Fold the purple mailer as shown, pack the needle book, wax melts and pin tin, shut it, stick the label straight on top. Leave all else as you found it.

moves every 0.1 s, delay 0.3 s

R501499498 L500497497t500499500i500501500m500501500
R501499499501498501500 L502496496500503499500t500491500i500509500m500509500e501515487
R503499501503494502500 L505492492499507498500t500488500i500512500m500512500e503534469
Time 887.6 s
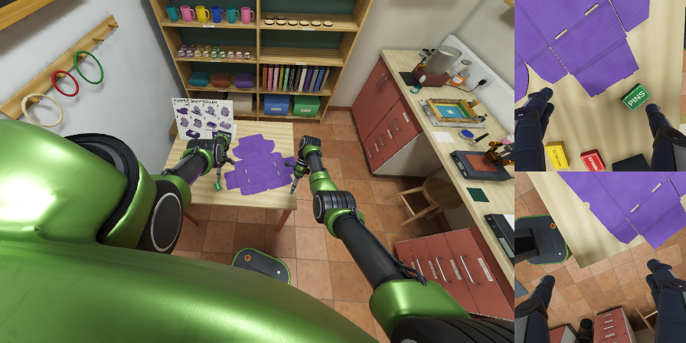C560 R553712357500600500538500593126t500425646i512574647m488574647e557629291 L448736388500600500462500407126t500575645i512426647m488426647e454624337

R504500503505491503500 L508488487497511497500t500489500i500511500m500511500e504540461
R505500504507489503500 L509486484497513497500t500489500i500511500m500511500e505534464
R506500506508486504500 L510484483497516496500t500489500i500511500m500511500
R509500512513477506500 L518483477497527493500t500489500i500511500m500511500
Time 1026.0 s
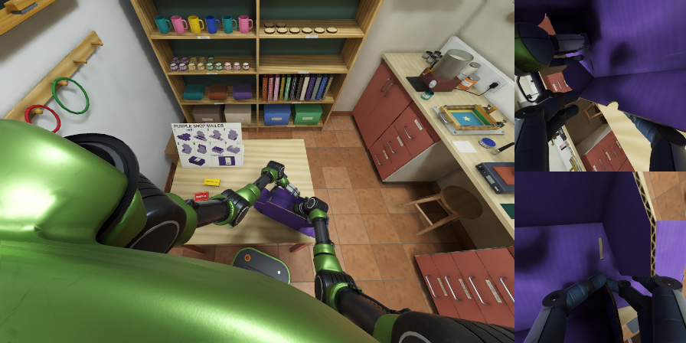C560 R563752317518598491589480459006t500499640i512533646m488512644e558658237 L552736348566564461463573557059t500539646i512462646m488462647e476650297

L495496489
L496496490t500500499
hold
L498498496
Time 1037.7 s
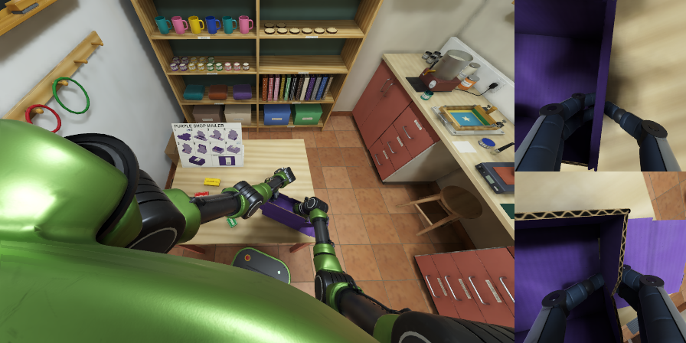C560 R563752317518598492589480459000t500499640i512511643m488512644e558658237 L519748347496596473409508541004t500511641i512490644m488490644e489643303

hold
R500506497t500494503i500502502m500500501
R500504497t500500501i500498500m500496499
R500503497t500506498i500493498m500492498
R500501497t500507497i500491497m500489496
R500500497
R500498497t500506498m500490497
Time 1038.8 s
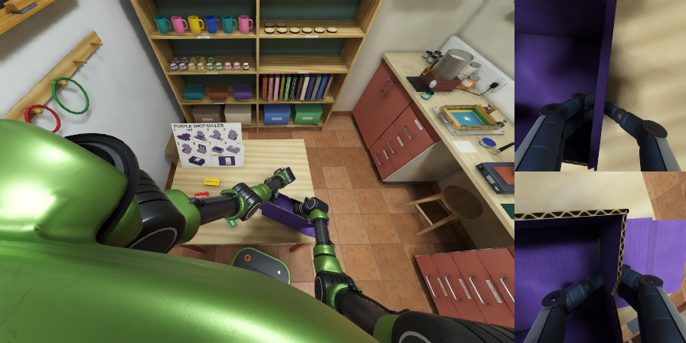C560 R563752316517598492589481459000t500498641i512512645m488512645e557658236 L518748346496596473409508541003t500511642i512490644m488490644e488644302

R499451500t500500501m500496499
R500455499t500499500i500500499m500497499 Lt500485493i500511496m500511495
R500469499t500499500i500501500m500499499
R500483499i500501501m500499500
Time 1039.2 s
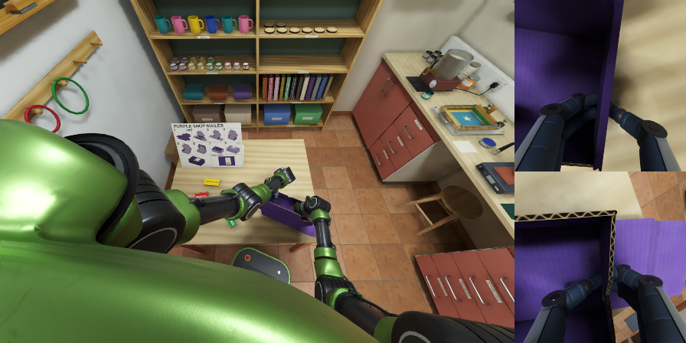C560 R562744316517598492589481459000t500496642i512512645m488512645e557658232 L518748346497596473409508541004t500511642i512491644m488490644e488644301

Rt500502500i500499501 Lt500483492i500509497m500510496
Rt500504499i500497500m500498500
hold
Rt500502500i500499500
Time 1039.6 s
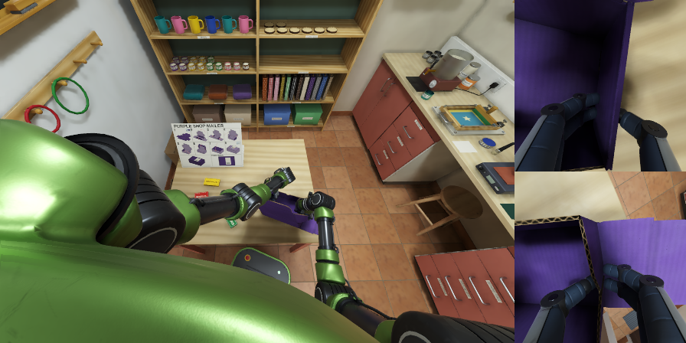C560 R563733316517598492589481459001t500494643i512513645m488512645e556659229 L519748346497596473409508541004t500512643i512492644m488490644e488644302

Rt500500501m500498500
Rt500499500i500501500m500499500
R499500499t500499500i500501500
Rt500499500
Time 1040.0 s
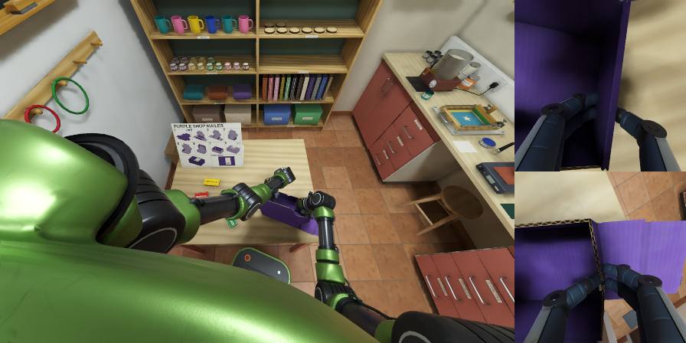C560 R563732316517598492589481459000t500495644i512512646m488512646e556659229 L519748346497596473409508541004t500512643i512492644m488490644e488644302

R499499498t500499501
Rt500499501
Rt500499501 L498502499
Rt500494501 Li500512495m500512495
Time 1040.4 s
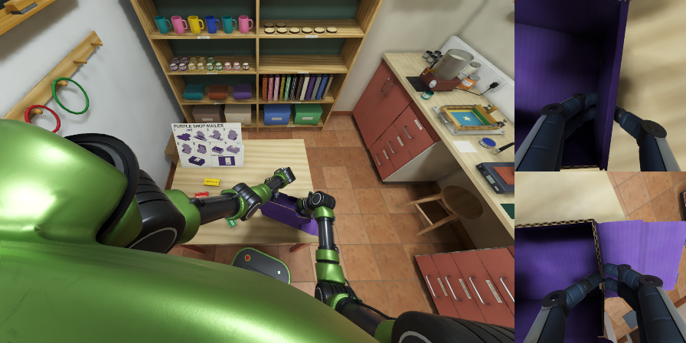C560 R562732316517598492589481459002t500494644i512513646m488512646e556659229 L519748346497596473409508541004t500511642i512491645m488490644e488644302

R499500500t500494501i500499501m500500501
hold
hold
Ri500499500
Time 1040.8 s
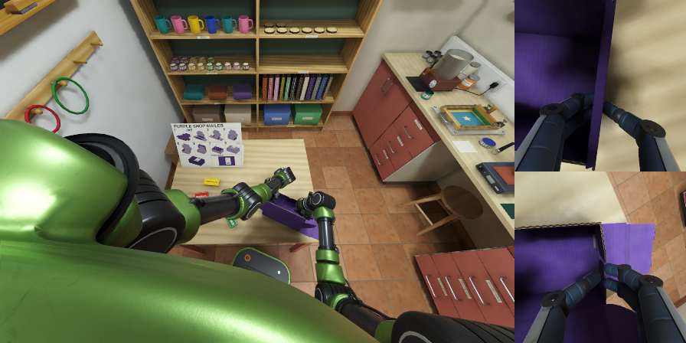C560 R562732315517598492589481459006t500489645i512513646m488512646e556659229 L519748346497596473409508541003t500510642i512489645m488489645e488644302

R499500500501496500500t500505500i500494500m500494500
R500498502503486501500
R501496505505474502500t500505500i500494500m500494500 Li500514494
R502494508509459502500t500502499i500497499m500497499
R503493511512448503500t500510495i500492496m500492496
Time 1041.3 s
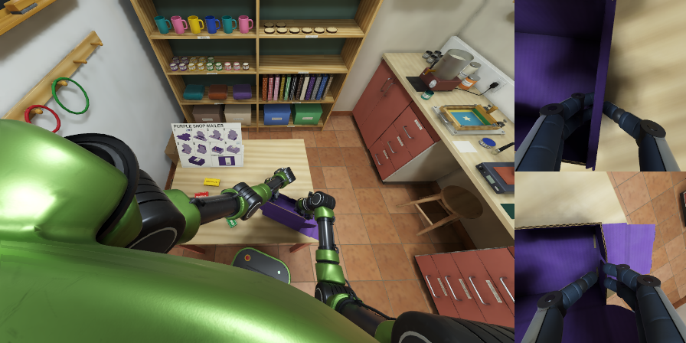C560 R562732316517598492590481460006t500488646i512512647m488511647e556659229 L519748346497596473409508541003t500510642i512489645m488489645e488644302

R503493513514442502500t500519489i500485492m500485492
R503493514516440502500t500526484i500479489m500479489
R502493515519439501500t500520488i500483492m500483491
R501494515521439500500t500512493i500489495m500488494
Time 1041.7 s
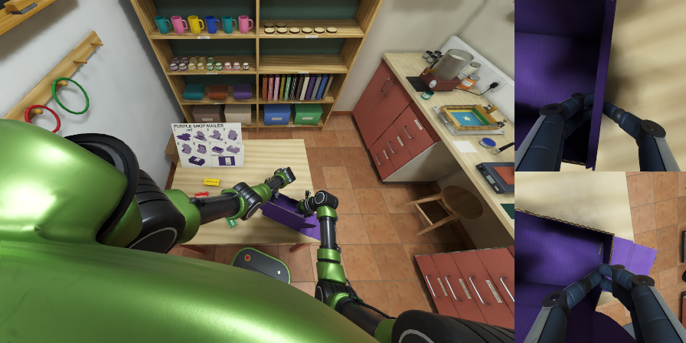C560 R563731318516599507599485495000t500494644i512505646m488505646e556658230 L519748346497596473409508541003t500510642i512489645m488489645e488644302

R499495513522439499500t500504498i500495498m500495498
R497495511523439499500t500498501i500501500m500500501
R495494508523440499500t500496502i500503501m500503501
R494494505523440500500
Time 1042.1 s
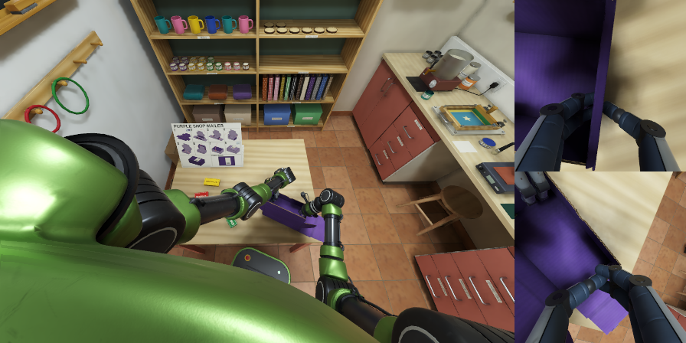C560 R564729324501595533582480554000t500500642i512502645m488501645e558658232 L519748346497596473409508541003t500510642i512489645m488489645e488644302

R492494501523439500500t500497501
R491494498522439501500
R489494494522439502500
R489494492522439503500
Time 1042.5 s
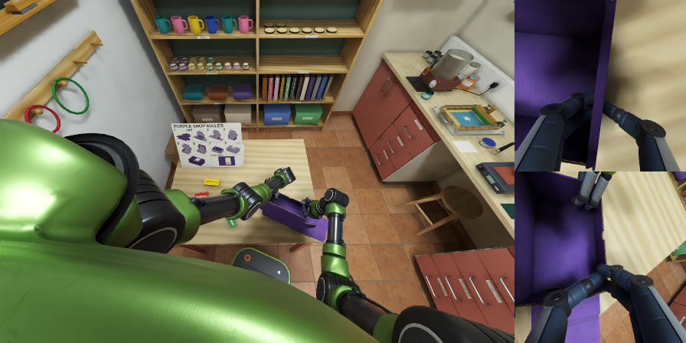C560 R562727328470582548525458587000t500496643i512504646m488504646e559658235 L519748346497596473409508541003t500510642i512490645m488489645e488644302

R489493490524440505500
R485494490523443505500
R477497494521452505500t500499500
R465502502516463504500
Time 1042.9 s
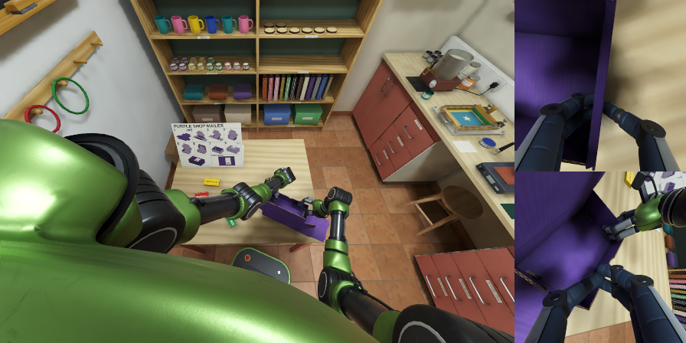C560 R559725326442571539476439576000t500496643i512504646m488504646e560657238 L519748346497596473409508541003t500510642i512490645m488489645e488644302

R450508512510477503500 Lt500487494i500515493
R439512519
R435514519
R437514515
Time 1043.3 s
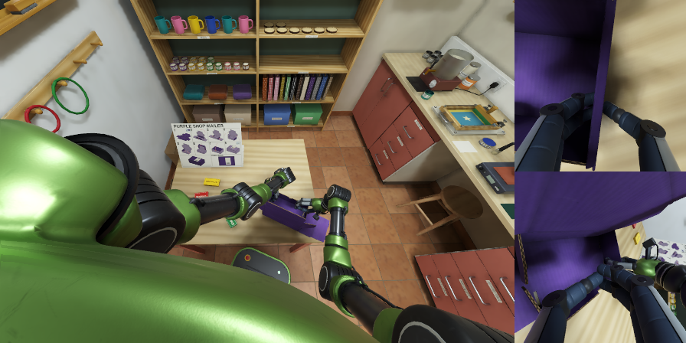C560 R550724324421560513447423534000t500495643i512504646m488504646e561656243 L518748346497596473409508541003t500510642i512490645m488489645e488644302

R443512512
R449510510t500500501i500499500
R456507512m500499500
R465507512
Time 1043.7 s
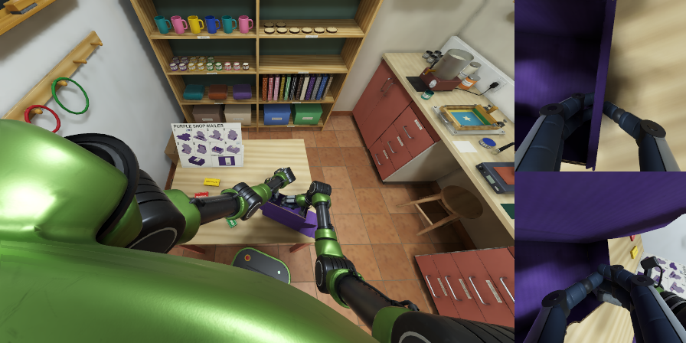C560 R533728330420559509445421528000t500495643i512504646m488504646e558656247 L519748346497596473409508541003t500510642i512490645m488489645e488644302

R478510508
R490513504
R498515500
R501514498t500501500
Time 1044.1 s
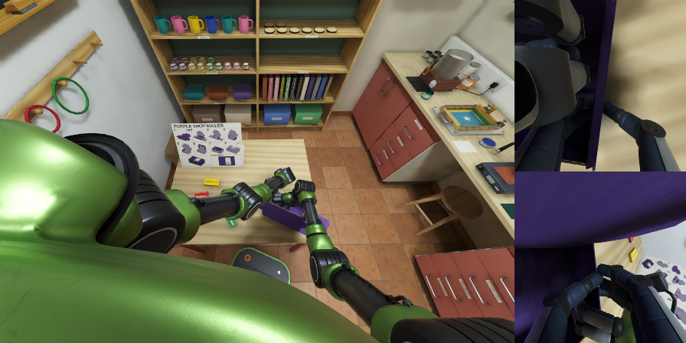C560 R518731333420559509445421529000t500495644i512504646m488504646e555654252 L519748346497596473409508541003t500510642i512490645m488489645e488644302

R502515498t500505498i500494497m500494497 L498502499
R503517498t500512493i500485493m500485493 L498504499
R503518498t500517489i500478488m500476487
R503519498 L498506499
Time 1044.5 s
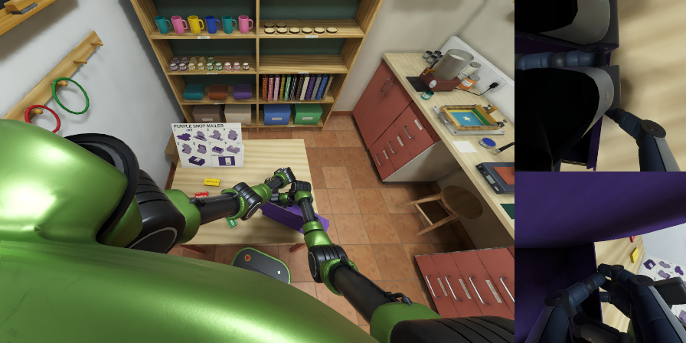C560 R516735335420559510446421528000t500501641i512506647m488506647e554653256 L519748346497596473409508541003t500510642i512490645m488489645e488644302

R502518497t500513491 L498507499
L498508499
Ri500476488 L499509499
L499509498
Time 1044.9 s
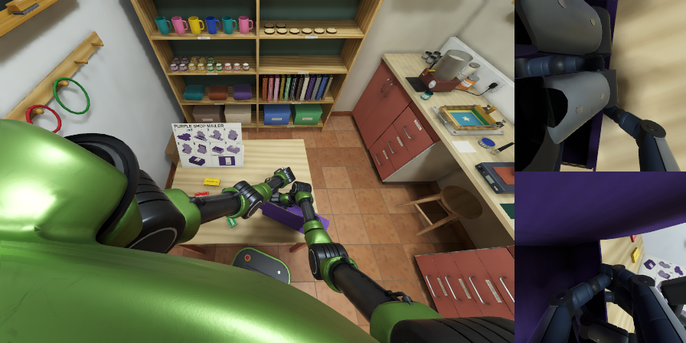C560 R517737336419558510446420527000t500507638i512507646m488509647e555653258 L519749347497596474409508540003t500510642i512490645m488489645e489643305

R501515498498501497500t500507495i500478489m500474488
R500512498t500503498i500481491m500477490 Li500514494
R500504498t500499500i500484493m500480492 L498505499
R499494499t500494503i500488496m500485495 L498502499
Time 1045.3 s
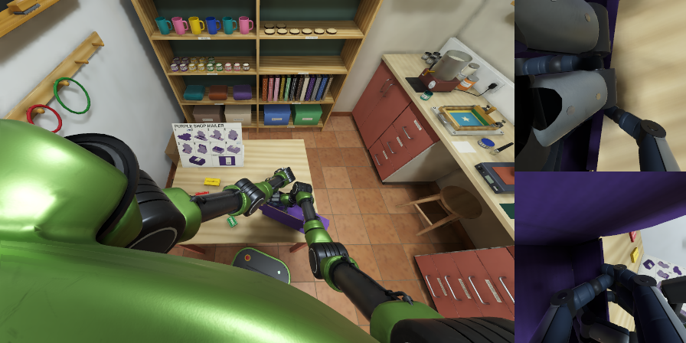C560 R517737336419557511447419527000t500509637i512508647m488511648e555653259 L519749348497596474409508541003t500510641i512490645m488489644e491641307

R498485499t500490505i500494498m500490497
R498480499t500489505i500498500m500493498
R499482499
hold
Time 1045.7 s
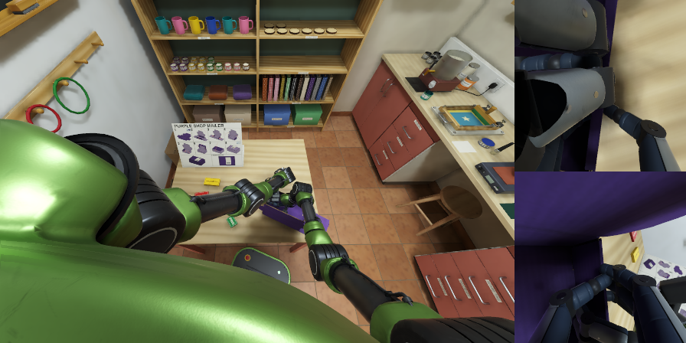C560 R517736335419558511446420527000t500506639i512506646m488509647e555653257 L519749347497596473409508541003t500510641i512490645m488489644e490642305

hold
Rm500498499
Ri500501500
hold
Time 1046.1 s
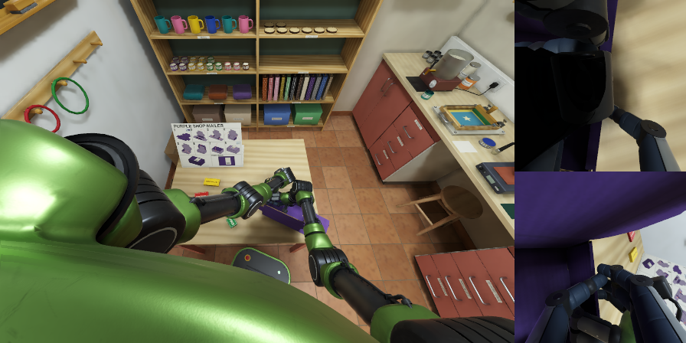C560 R517731334420559510445421528000t500501641i512504646m488505647e554654252 L519749346497596473409508541004t500510641i512489645m488489644e489643303

Rt500493503 L499499499
hold
hold
Rm500499499 L499500499
L499499499
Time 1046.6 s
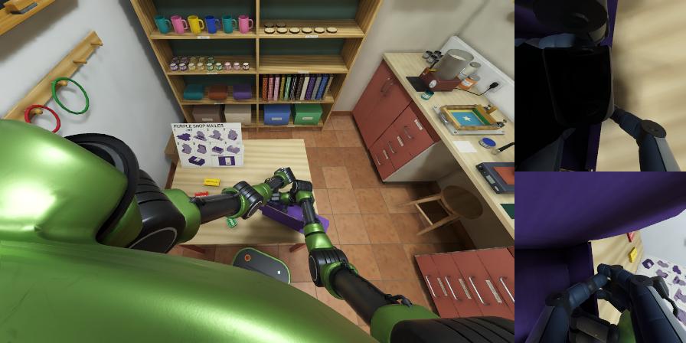C560 R517731334420559510445421528000t500501641i512504646m488505647e554654252 L519749346497596473409508540004t500510641i512489645m488489644e489643303

hold
Ri500501500
Rt500494502
Ri500502500 Lt500488495i500513495m500511496
R508498495t500489503i500507501m500506501 Lt500495498i500505498m500505498
R519496489t500476504i500521502m500520502 Lt500501500i500499500m500499500
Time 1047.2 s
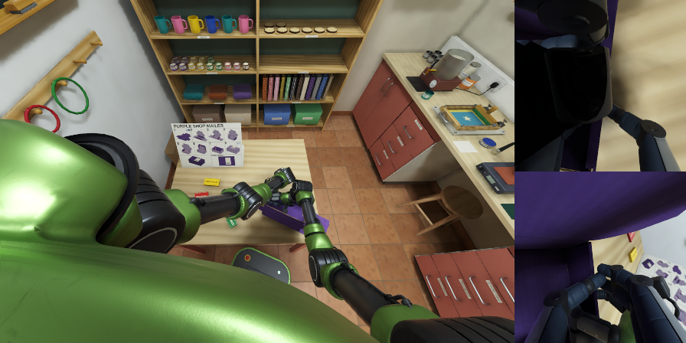C560 R517731334420559510445421529000t500499641i512505646m488504646e554654252 L519749346497596473409508541004t500510642i512489645m488489645e488644302

R533493487t500467502i500525501m500529501 Lt500502500i500498500m500498500
R543490488t500472501i500528500 Lt500503500i500497500m500497500
R552488487497500499500i500518499m500519499 Lt500504500i500497500m500496500
R558487485493501498500 L500499499t500510502i500490501m500491501
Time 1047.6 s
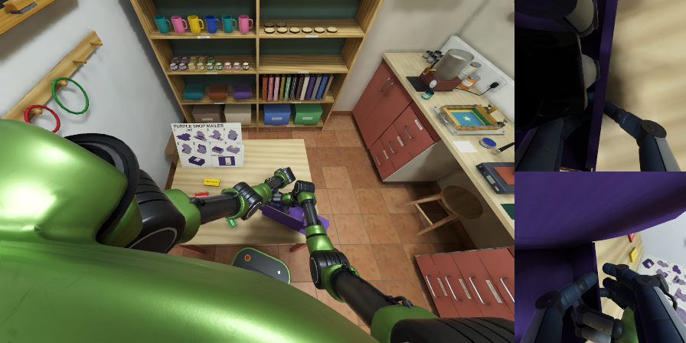C560 R520731332420559510445421529016t500482645i512516648m488515648e555655250 L519749346497596473409508541007t500511642i512488646m488487645e488644302

R561489479488502497500t500498500 L500490498
R563490474485503495500 L501479497t500508503m500494501
R565494471484504494500 L501466496m500496501
R565497470485505492500t500501500i500499499 L503457495t500503501i500498500
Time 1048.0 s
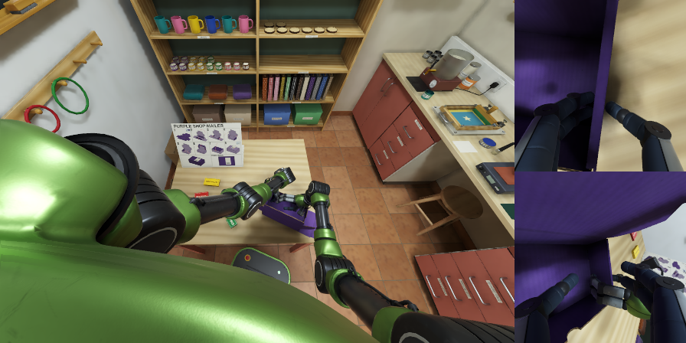C560 R539727327421561507444424534061t500460645i512538647m488538647e559656246 L519748346496596473409508541023t500520643i512480646m488480646e488644301

R566505471489505490500 L510456492497502499500
R565512472492504489500 L520460487493505497500
R565519474497503487500 L533477480491501489500
R564524476500502486500 L544496474491495480500
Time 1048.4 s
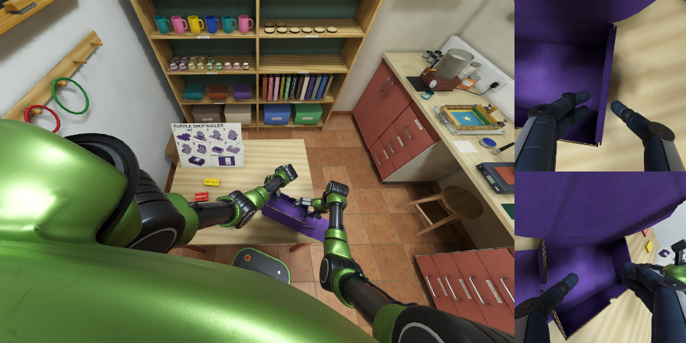C560 R558725319425567502442433546061t500460645i512538647m488538647e562655246 L519738345497596473409508541030t500524645i512477647m488477647e483648296

R563527477503501486500 L544521472494492475500
R561528478504500486500 L538539475499492474500
R554525480504500487500 L526545481501494480500
R544521484504499489500 L516541487
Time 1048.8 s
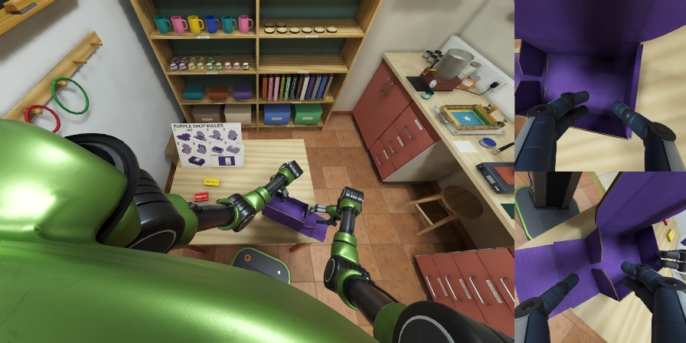C560 R579732311435576502435443551060t500461645i512537646m488538647e566655245 L530732339509593465411523539031t500525645i512476647m488476647e482649293

R529514489503499492500 L508534492
R516508495 L503528496
L501519498
Lt500502501
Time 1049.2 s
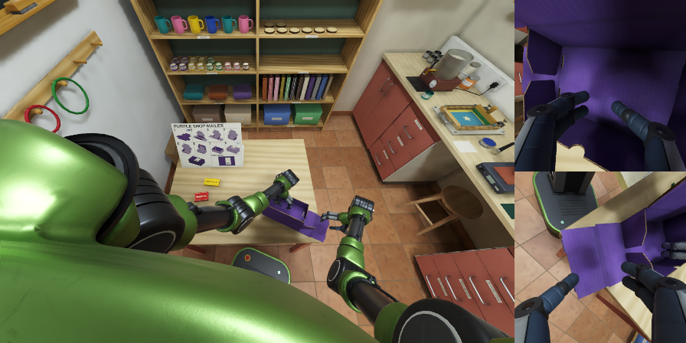C560 R597740305445583506428450548060t500461645i512537646m488538647e569656243 L540747333530589466415541534032t500525645i512476647m488476647e482650293

Lt500506503
Lt500509504
Lt500511504
Lt500513505
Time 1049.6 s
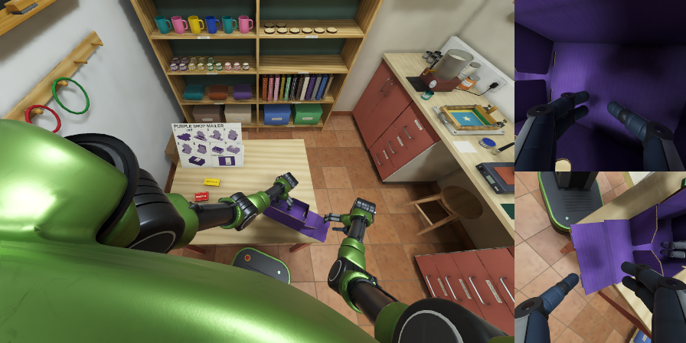C560 R599741305447584506427451547060t500461645i512537646m488538647e570655244 L540750333530590467415541534025t500518642i512476647m488476647e485648295

Lt500515505
L500507497t500516506
Lt500517505
R501499500 Lt500519505
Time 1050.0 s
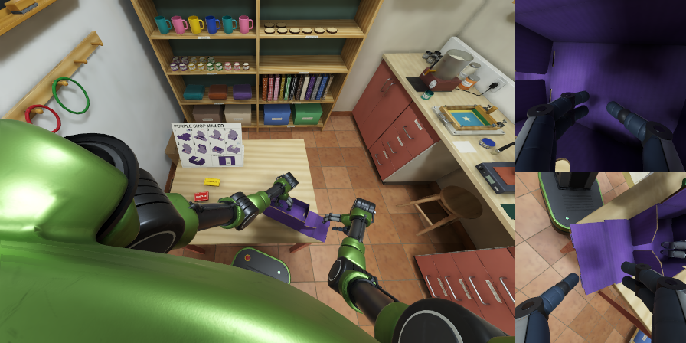C560 R599741306447585506427451547060t500461645i512537646m488538647e570655244 L541750334530590467415541534025t500518643i512476647m488476647e485648295

Lt500520505
Lt500521505
Lt500522505
Lt500524505
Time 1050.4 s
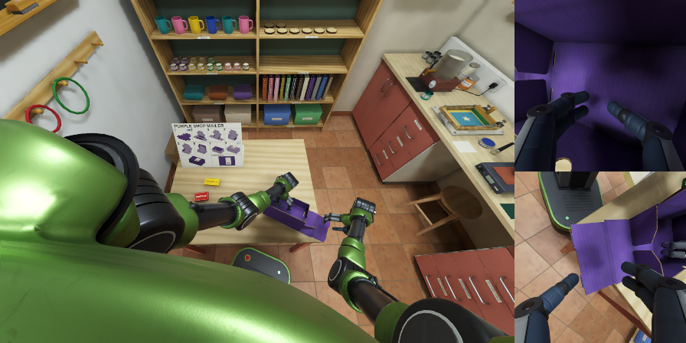C560 R599741306447585506427451547060t500461645i512537646m488538647e570655244 L541750334530590468415541534025t500519643i512476647m488476647e485648296

Lt500525505
Lt500526505
R501504501501501502500 Lt500527505
R504515501504502508500 Lt500527505
R506524502506504512500 Lt500528504
R506526502507504514500
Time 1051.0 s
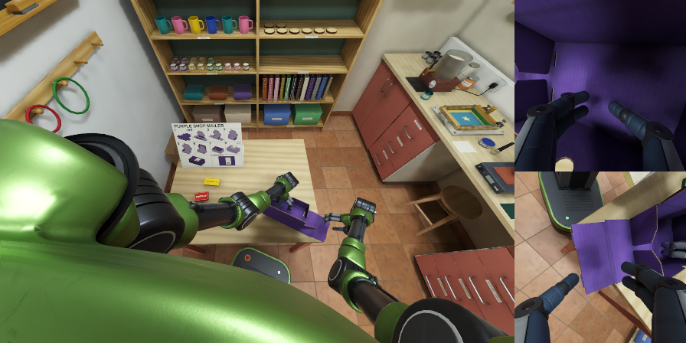C560 R600741306447585506427451547060t500461645i512537646m488538647e570655245 L541749334530590468415541534027t500520644i512476647m488476647e485648296

R502522504506504513500 Lt500528504
R495515506505503510500 Lt500529504
R488507508504503508500
R483501509503502506500 Lt500530503
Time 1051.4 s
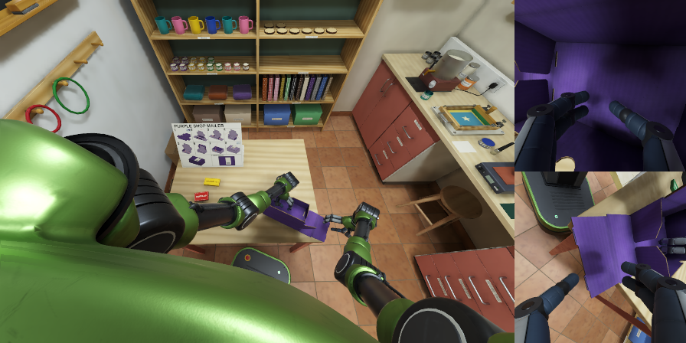C560 R601748307437577513436439546060t500461645i512537646m488538647e575654249 L541749334530590468415541534028t500521645i512476647m488476647e485648296

R482495510503501504500
R485487507501500501500 Lt500530503
R487477506500500499500 Lt500531503
R485468505498499496500
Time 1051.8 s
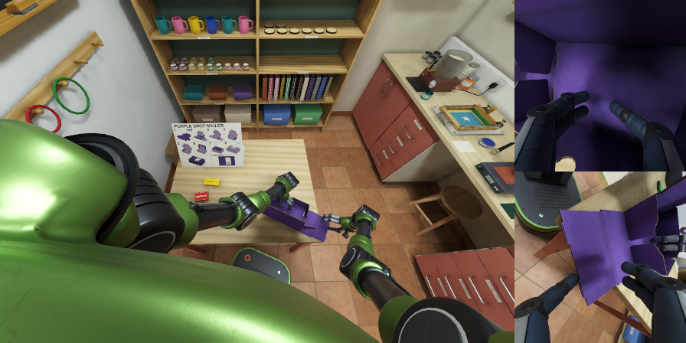C560 R597750309431570518443431545060t500461645i512537646m488538647e579651252 L541749334530590468415540534029t500522645i512476647m488476647e485648296

R481463506497499495500t500500501
R477463507496499494500 Lt500531502
R473466508496498494500 Lt500532502
R468472510496498493500t500502500
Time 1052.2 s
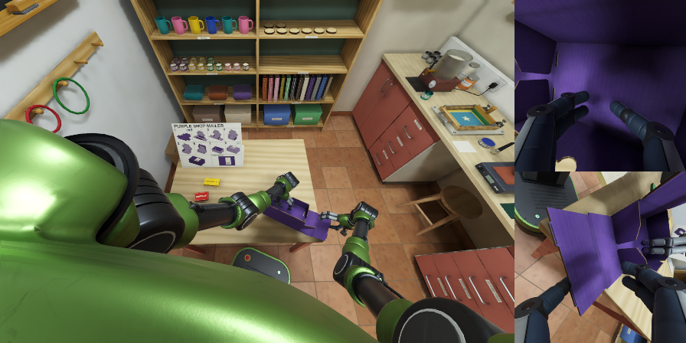C560 R593743311432571518441433545060t500460645i512537646m488538647e574654248 L541749334530590468415540534029t500523645i512476647m488476647e485648296

R464479511496498493500
R462488513497498494500
R462496514496498495500t500503500
R461504516494498496500
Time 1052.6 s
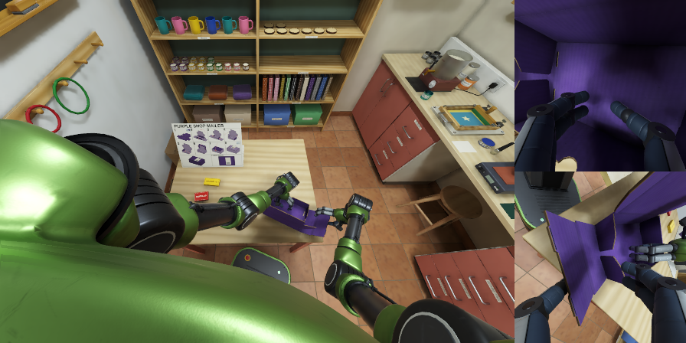C560 R584732313438577514435440547062t500459646i512537646m488538647e566656243 L541749334530590468415541534030t500523645i512476647m488476647e485648296

R462510517492499496500t500503499
R465512517492499498500
R475511513495500502500
R494509504502503510500
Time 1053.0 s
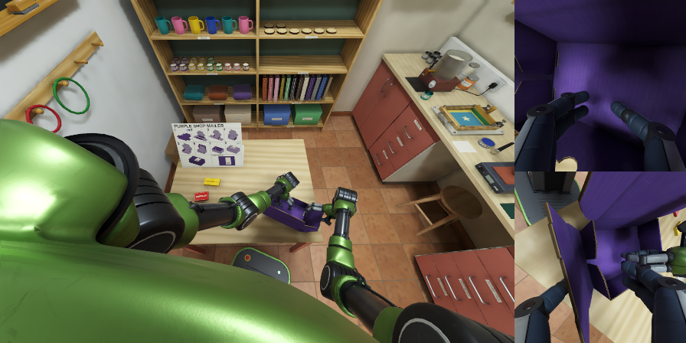C560 R573731317442581508431446548061t500460646i512537646m488538647e563657242 L541749334530590468415541534030t500524645i512476647m488476647e485648296

R512507495507505517500t500503500
R526503488511507522500t500504500
R536498483512508524500t500504500
R546491479514509526500
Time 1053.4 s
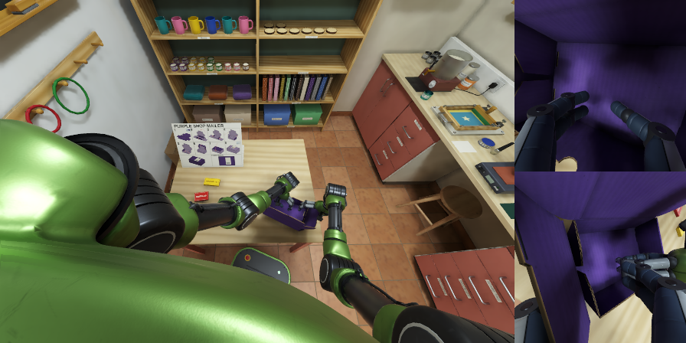C560 R566734320440579506433446551061t500459645i512537646m488538647e563656248 L541749334530590468415541534030t500523645i512476647m488476647e485648296

R554487475513509526500
R559487472512507522500t500501501
R558489472509506517500t500499501
R550492475507504513500t500498500
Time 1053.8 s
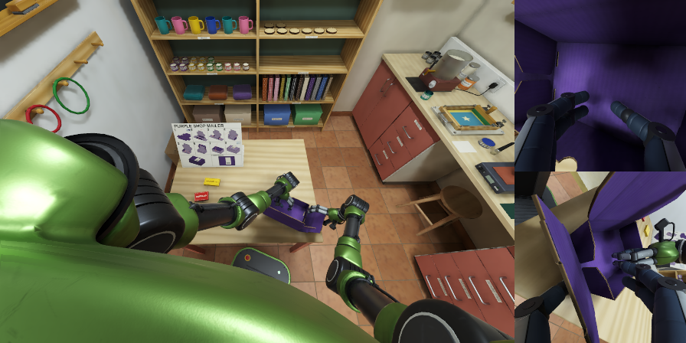C560 R578733315422558521456424547058t500463645i512537646m488539647e568656245 L541749334530590468415541534030t500523645i512476647m488476647e485648296

R539494480505503509500 Lt500532502
R523497488
Rt500499500
hold
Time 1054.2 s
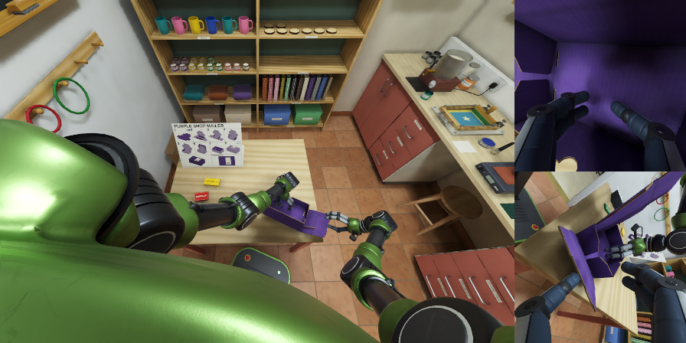C560 R595729306413539532475412541059t500462646i512537646m488538647e579653246 L541749334530590468415541534030t500524645i512476647m488476647e485648296

hold
Lt500531503
hold
hold
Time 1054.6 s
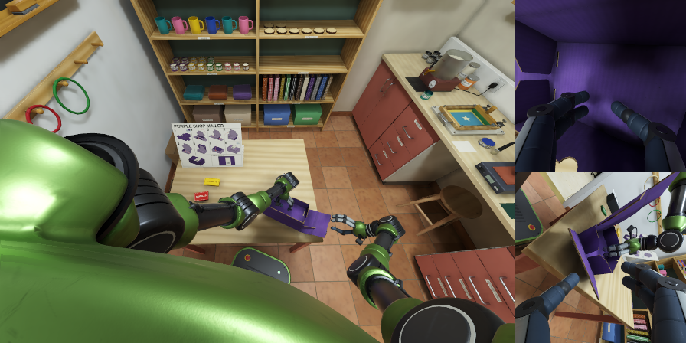C560 R599728304413536533478411539060t500461645i512537646m488538647e584652247 L541749334530590468415541534031t500524644i512476647m488476647e485648296

hold
R499500503
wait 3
Lt500530503
hold
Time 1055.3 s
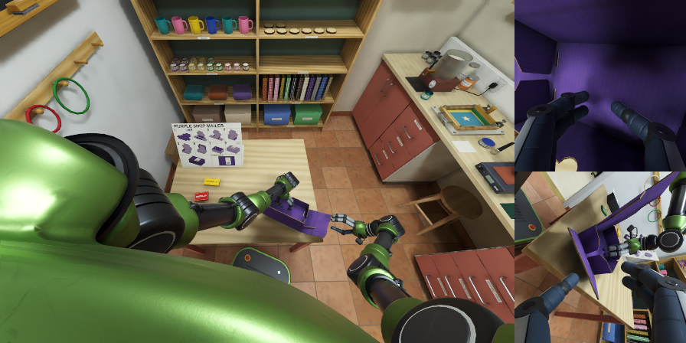C560 R599728304413536533478411539060t500461645i512537646m488538647e584652247 L541749334530590468415541534031t500524644i512476647m488476647e485648296

hold
R507507498507500495500t500507500i500493500m500493500
R515513495515500490500t500512500i500488500m500488500
R523520492523500485500t500512500i500488500m500488500
R526526490527500483500t500503499i500498500m500497499
R521533493523500485500t500513496i500491498m500490497
